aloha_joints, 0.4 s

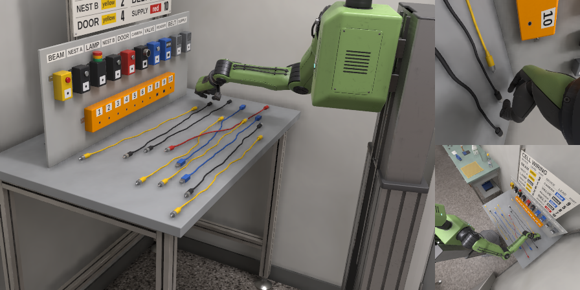R joints 9 47 78 -60 7, 471 -631 28, -22 -64 -74, 95 -31 -1, 10, tips 17 29 106, 18 65 108, 6 44 74, -10 40 66. Torso joints 733. Base. Camera 224 1297 676, 10 -91 -40, -99 -13 6
[0.151, 0.825, 1.357, -1.048, 0.124, 0.11, 0.017, 0.029, 0.106, 0.018, 0.065, 0.108, 0.006, 0.044, 0.074, -0.010, 0.040, 0.066, 0.733, 0.000, 0.000, 0.000]

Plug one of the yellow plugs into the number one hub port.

[0.171, 0.785, 1.272, -0.990, 0.101, 0.07, 0.018, 0.031, 0.106, 0.018, 0.063, 0.108, 0.006, 0.043, 0.075, -0.010, 0.040, 0.066, 0.733, 0.000, 0.000, 0.000]
